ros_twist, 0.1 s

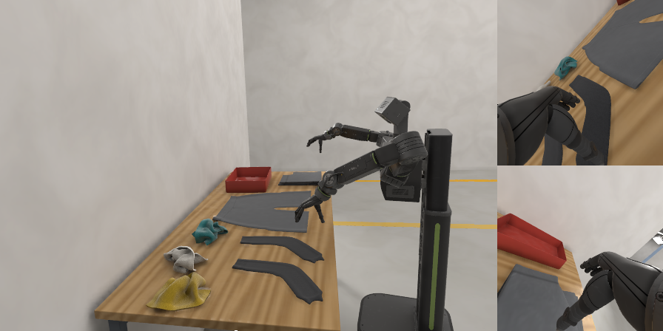R 564 -551 232, 37 -2 -93, 90 -26 36, 81, tips 13 -10 103, 18 89 104, 3 90 105, -11 90 102, -24 88 86. L 383 420 122, 0 0 -100, -100 0 0, 81, tips 13 10 103, 18 -89 104, 3 -89 105, -11 -90 102, -24 -88 86. Base. Camera 78 1790 676, 37 -90 -22, -93 -37 -6

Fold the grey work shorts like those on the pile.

right_twist: {linear: {x: 0.000, y: -0.003, z: -0.002}, angular: {x: 0.00, y: 0.00, z: 0.00}}
right_gripper: {position: 0.081}
right_thumb: {thumb_x: 0.000, thumb_y: 0.000, thumb_z: 0.000}
right_index: {index_x: 0.000, index_y: 0.000, index_z: 0.000}
right_middle: {middle_x: 0.000, middle_y: 0.000, middle_z: 0.000}
right_ring: {ring_x: 0.000, ring_y: 0.000, ring_z: 0.000}
right_little: {little_x: 0.000, little_y: 0.000, little_z: 0.000}
left_twist: {linear: {x: 0.000, y: 0.000, z: 0.000}, angular: {x: 0.00, y: 0.00, z: 0.00}}
left_gripper: {position: 0.081}
left_thumb: {thumb_x: 0.000, thumb_y: 0.000, thumb_z: 0.000}
left_index: {index_x: 0.000, index_y: 0.000, index_z: 0.000}
left_middle: {middle_x: 0.000, middle_y: 0.000, middle_z: 0.000}
left_ring: {ring_x: 0.000, ring_y: 0.000, ring_z: 0.000}
left_little: {little_x: 0.000, little_y: 0.000, little_z: 0.000}
cmd_vel: {linear: {x: 0.018, y: -0.069}, angular: {z: 0.25}}
